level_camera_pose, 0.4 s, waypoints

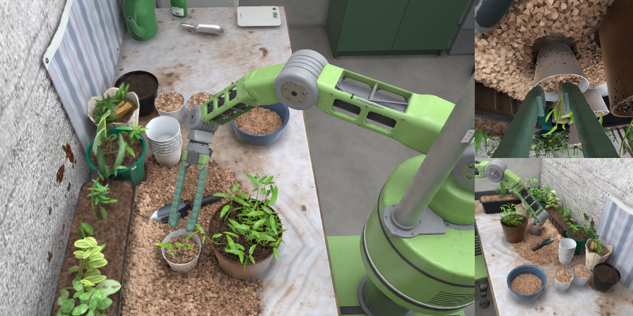R -165 1121 627, -20 65 -74, 96 0 -27, 30. Camera 1263, 0 79 62, 100 0 0
R459780407480565426596500473030

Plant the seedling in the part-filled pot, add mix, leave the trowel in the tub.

R462778422462566435586499449047
